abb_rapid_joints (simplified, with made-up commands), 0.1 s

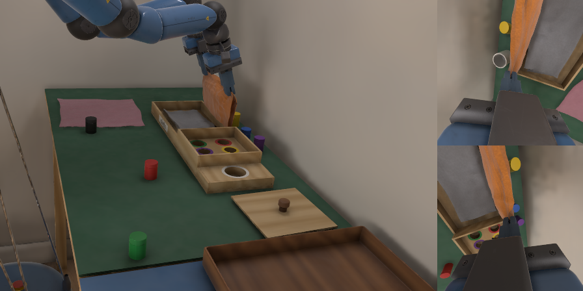R joints -30 47 47 -9 -77 -61, 684 94 151, 34 1 -94, 94 3 34, 3. L joints 8 30 78 2 -88 -96, 678 293 154, 34 1 -94, -94 -3 -34, 3. Torso joints 699. Base. Camera 163 -1177 563, 34 85 -39, 94 -33 11
T_ROB_R: MoveAbsJ [-30.1,47.1,47.1,-9.4,-76.6,-61.0], v10, fine, tool0;
T_ROB_R: g_MoveTo 2.7;
T_ROB_L: MoveAbsJ [8.2,29.9,78.3,2.1,-88.3,-96.3], v10, fine, tool0;
T_ROB_L: g_MoveTo 2.8;
Set_torso [699.1];
Set_base [0.0,0.0,0.0];

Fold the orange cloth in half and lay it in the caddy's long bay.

T_ROB_R: MoveAbsJ [-30.1,47.1,47.1,-9.4,-76.7,-61.0], v10, fine, tool0;
T_ROB_R: g_MoveTo 5.4;
T_ROB_L: g_MoveTo 5.3;
Set_base [0.0,-0.1,0.0];
